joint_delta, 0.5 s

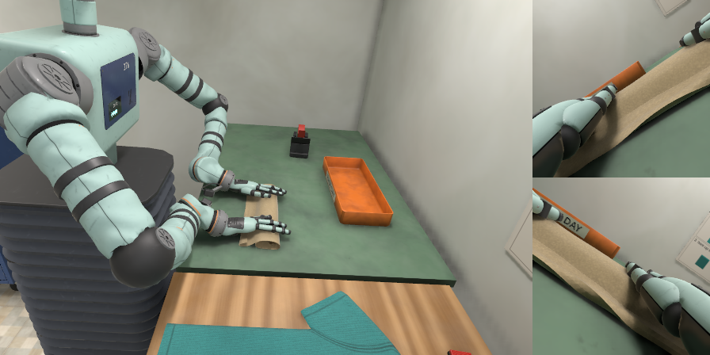R joints 47 39 -92 111 2 -95 149, 427 -73 789, 47 21 -86, 88 -11 45, 25, tips 47 87 62, 22 121 81, 3 129 85. L joints 47 38 -92 111 1 -96 150, 426 70 790, 48 -21 -85, -88 -11 -46, 25, tips 47 -87 63, 23 -121 81, 3 -128 86. Torso joints 268. Base. Camera 416 -750 1357, 2 87 -49, 100 1 6

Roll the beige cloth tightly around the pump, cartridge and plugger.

R554497504440521572489499t499500500i501499501m500500500 L559497503438526575490499t500500501i499501498m500500500 B500500500
